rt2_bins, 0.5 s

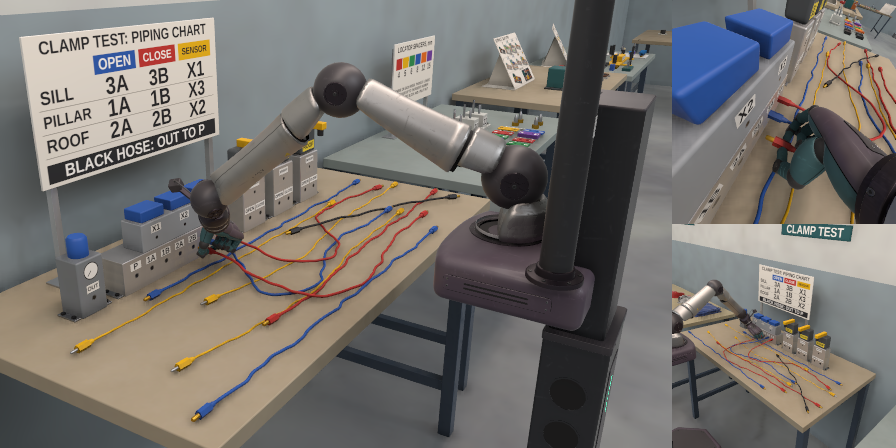R 719 73 25, 39 4 -92, 5 -100 -2, 3, tips 19 34 106, 18 58 107, 6 45 63, -10 43 56, -22 42 50. Base. Camera -234 1180 671, 46 -81 -37, -87 -50 2

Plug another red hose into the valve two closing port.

0 139 128 128 128 128 129 255 128 128 128 128 128 128 128 128 128 128 128 128 128 128 128 128 128 128
